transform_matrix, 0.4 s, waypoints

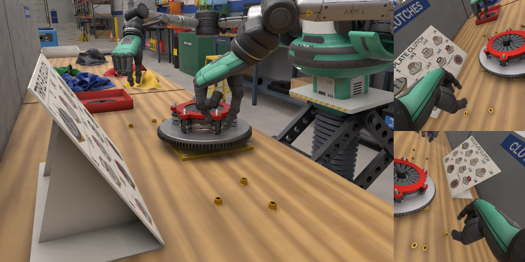R 593 -205 154, -5 4 -100, 61 80 0, 16, tips 15 25 125, 15 68 125, 6 43 74, -10 40 66, -21 39 60. L 527 255 157, -9 -10 -99, -73 69 -1, 14, tips 15 -26 124, 15 -67 125, 6 -43 74, -10 -40 66, -21 -39 60. Base. Camera 796 820 342, -35 -88 -32, -93 37 -1
right matrix: -0.794 0.605 -0.054 0.593 0.604 0.796 0.043 -0.205 0.069 0.001 -0.998 0.154; gripper: 0.016; thumb: 0.015 0.025 0.125; index: 0.015 0.068 0.125; middle: 0.006 0.043 0.074; ring: -0.010 0.040 0.066; little: -0.021 0.039 0.060
left matrix: -0.681 -0.728 -0.086 0.527 -0.720 0.686 -0.103 0.255 0.134 -0.008 -0.991 0.157; gripper: 0.014; thumb: 0.015 -0.026 0.124; index: 0.015 -0.067 0.125; middle: 0.006 -0.043 0.074; ring: -0.010 -0.040 0.066; little: -0.021 -0.039 0.060
base: 0.000 0.000 0.000

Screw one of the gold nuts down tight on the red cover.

right matrix: -0.864 0.504 -0.006 0.612 0.504 0.864 0.002 -0.222 0.006 -0.001 -1.000 0.094; gripper: 0.000; thumb: 0.016 0.045 0.118; index: 0.018 0.047 0.119; middle: 0.006 0.043 0.071; ring: -0.010 0.040 0.063; little: -0.021 0.039 0.057
left matrix: -0.855 -0.519 -0.001 0.553 -0.519 0.855 -0.005 0.313 0.004 -0.004 -1.000 0.119; gripper: 0.007; thumb: 0.015 -0.026 0.125; index: 0.014 -0.065 0.125; ring: -0.010 -0.040 0.067
